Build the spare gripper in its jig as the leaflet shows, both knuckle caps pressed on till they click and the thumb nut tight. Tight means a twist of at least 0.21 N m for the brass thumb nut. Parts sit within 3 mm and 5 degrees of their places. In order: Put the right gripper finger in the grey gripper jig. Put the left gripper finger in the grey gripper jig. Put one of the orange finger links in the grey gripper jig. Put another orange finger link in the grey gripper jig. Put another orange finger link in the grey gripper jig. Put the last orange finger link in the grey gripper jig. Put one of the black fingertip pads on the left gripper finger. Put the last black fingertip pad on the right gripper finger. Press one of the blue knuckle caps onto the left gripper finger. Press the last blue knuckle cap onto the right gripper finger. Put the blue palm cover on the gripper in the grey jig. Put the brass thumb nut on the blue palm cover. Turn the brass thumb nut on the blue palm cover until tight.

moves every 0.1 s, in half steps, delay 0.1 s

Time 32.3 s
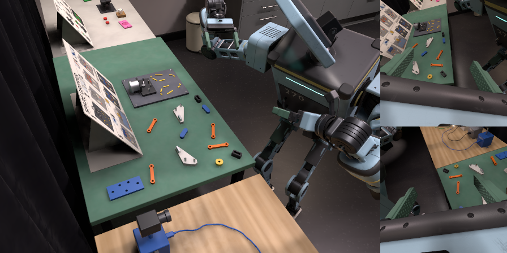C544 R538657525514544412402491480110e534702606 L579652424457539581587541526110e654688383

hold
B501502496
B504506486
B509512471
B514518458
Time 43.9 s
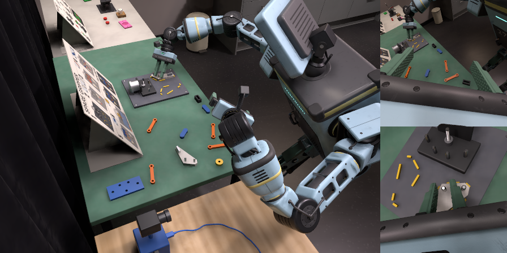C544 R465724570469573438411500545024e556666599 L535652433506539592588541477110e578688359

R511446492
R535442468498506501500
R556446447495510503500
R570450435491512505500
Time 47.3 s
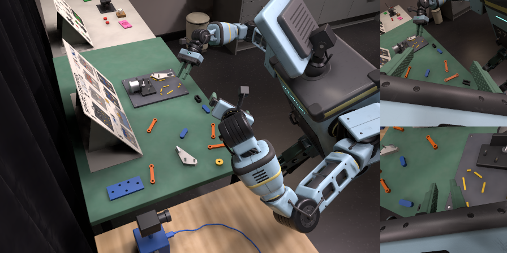C544 R493706541457561433421511561024e585683614 L535652433506539592588541477110e578688359

R508494452495496498500e484526491
R509494450496494500500e480524488
R510492447496494500500e477520487
R511490444496492500500e475518486
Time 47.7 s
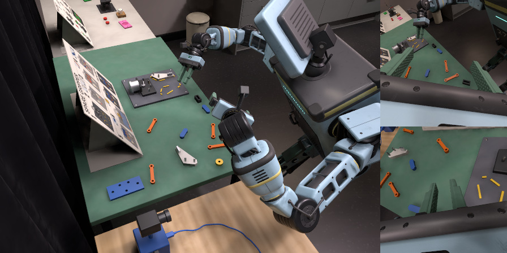C544 R495705530460559430419513557024e581688612 L535652433506539592588541477110e578688359

R511488444496492502500e474516485
R513486443497490504500e470512482
R514486442499490503500e467506481
R514484442499490503500e468504483
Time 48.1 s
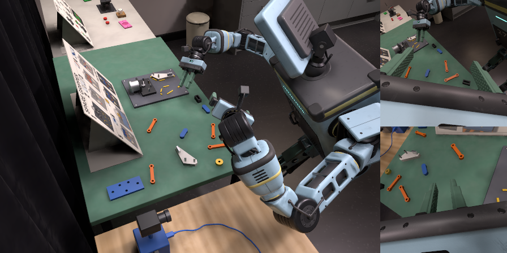C544 R498702518464557426415513551024e574691609 L535652433506539592588541477110e578688359

R515482444499490503500e467500481
R517484448500490504500e470498482
R518484449502492504500e471494484
R518484454502492504500e474492485
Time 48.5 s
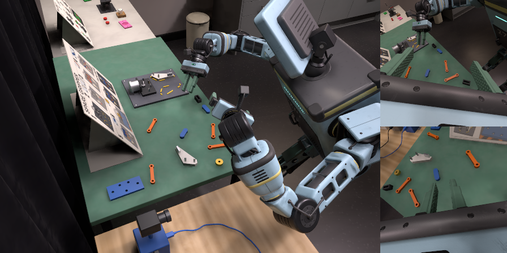C544 R501699505468556424411510545024e567692605 L535652433506539592588541477110e578688359

R517484456503490505500e473492483
R516486462503492505500e476490486
R517486464502492504500e476488486
R516486466504494503500e477486487
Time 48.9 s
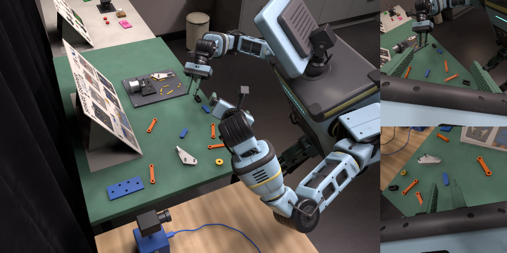C544 R505695496471557423408506539024e561690601 L535652433506539592588541477110e578688359

R514490472505494504500e479486486
R513490477503494505500e485488490
R512492480502496504500e488492491
R509494484504496503500e488492491
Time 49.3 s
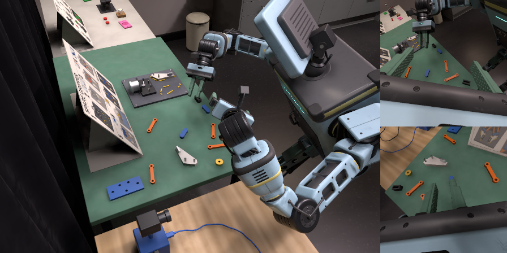C544 R508693490473558423406503535024e557687598 L535652433506539592588541477110e578688359

R507496487e490490494
R506496490501498502500e493492495
R505498493501498502500e496496497
R503498496
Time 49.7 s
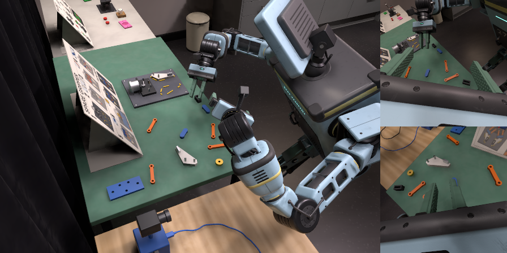C544 R510692487473559424406500534024e555685597 L535652433506539592588541477110e578688359

hold
hold
hold
R493512470502500499500
R486526437506498499500
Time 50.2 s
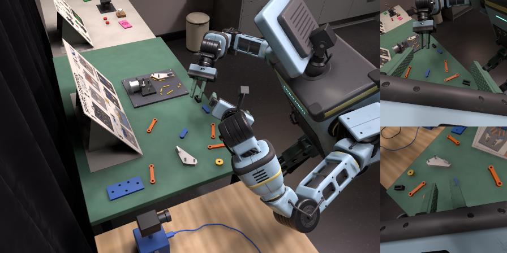C544 R510692487473559424406500533024e555685596 L535652433506539592588541477110e578688359

R481538406508496498500
R479544389510496497500
R478552384510496497500
R479560389508498498500e450518395
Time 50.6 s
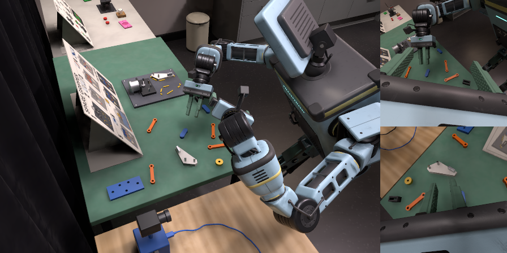C544 R506701465477564427405500530024e541690579 L535652433506539592588541477110e578688359

R480570391508498498500
R481568397508498498500
R485556417506498499500
R488540445504498500500
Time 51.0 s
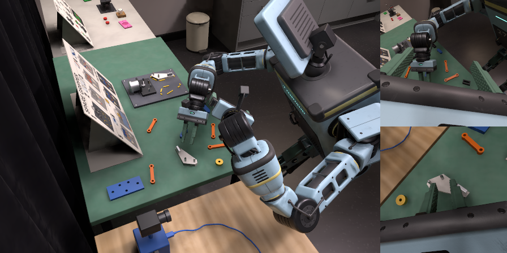C544 R502715442480569431404500528024e532695556 L535652433506539592588541477110e578688359

R493520474
hold
R500500500
hold
R499504498
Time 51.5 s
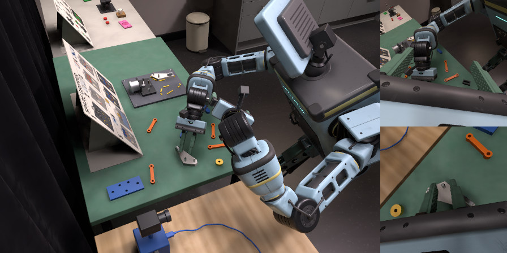C544 R501719437480570432404500527024e531697548 L535652433506539592588541477110e578688359

R500516491
R501530481502498499500
R499532482
R498528488
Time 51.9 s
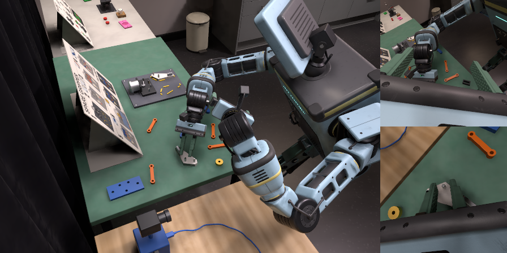C544 R501722435481571432404500527024e531698546 L535652433506539592588541477110e578688359

R499516494
hold
hold
R498500501500500500476
hold
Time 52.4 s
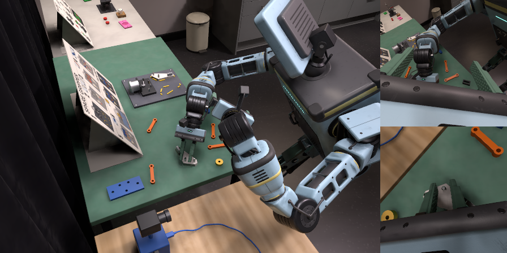C544 R501726433481571432404500527024e532700545 L535652433506539592588541477110e578688359

hold
hold
R500498500
R500484500
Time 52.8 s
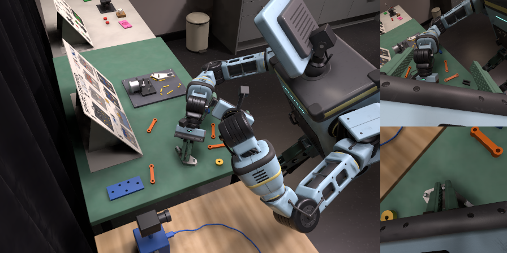C544 R500726433481571432404500527007e532700545 L535652433506539592588541477110e578688359

R498468505500502500500
R491456534500514500500
R482454571500528500500
R472462604501540502500
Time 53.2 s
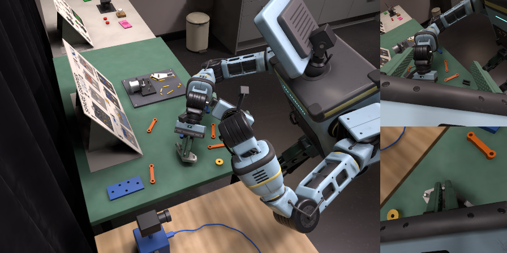C544 R500720436478571433405500531007e531698547 L535652433506539592588541477110e578688359

R466476623501548502500
R466488630500550500500e526488590
R466492630500552500500
R465494633500552500500
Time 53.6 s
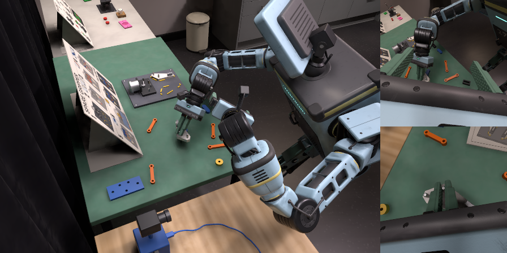C544 R493714461457570444420499561007e535695565 L535652433506539592588541477110e578688359

R468496633502552499500
R467498633502552499500
R468500633502552499500e538484561
R468504635500552500500e540482558
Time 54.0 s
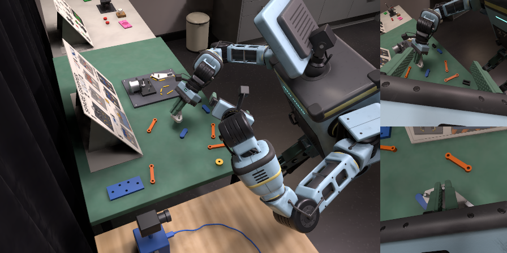C544 R485713490438570465450500587007e543693581 L535652433506539592588541477110e578688359

R469504637501552502500e539484552
R472506633503552501500e535486545
R472508633502552499500
R473510635500550500500
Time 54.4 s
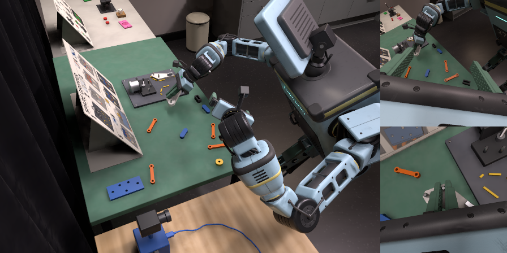C544 R478714520429570491487499599007e552690593 L535652433506539592588541477110e578688359

R475512630500548500500
R483516600502538499500
R489516560502524499500
R496512527500512500500
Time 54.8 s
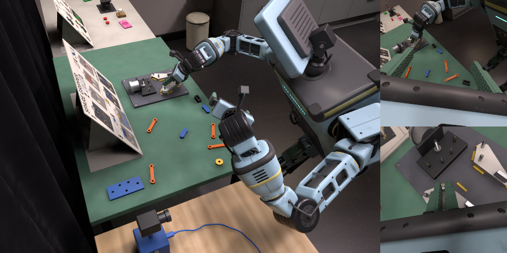C544 R473717546431571515521500598007e558688599 L535652433506539592588541477110e578688359

R499504507
hold
hold
R499502498
R499506498
